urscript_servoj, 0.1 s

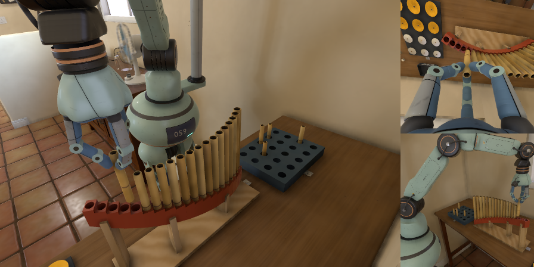R joints 39 32 68 5 75 -111, 456 -361 301, -1 0 -100, 33 94 0, 9, tips 0 -13 146, 11 6 145, -10 5 146. Torso joints 287. Base. Camera 780 -421 520, -69 50 -52, 62 79 -7
servoj([0.6783, 0.5559, 1.1835, 0.0801, 1.3138, -1.9321])
rq_move(239)
set_thumb([0.000, -0.013, 0.146])
set_index([0.011, 0.006, 0.145])
set_middle([-0.010, 0.005, 0.146])
set_torso([0.287])
set_base([0.000, 0.000, 0.0000])

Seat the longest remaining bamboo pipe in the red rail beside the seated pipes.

servoj([0.6726, 0.5527, 1.1983, 0.0759, 1.2967, -1.9261])
rq_move(255)
set_thumb([0.000, 0.003, 0.137])
set_index([-0.005, -0.007, 0.133])
set_middle([0.007, -0.008, 0.133])
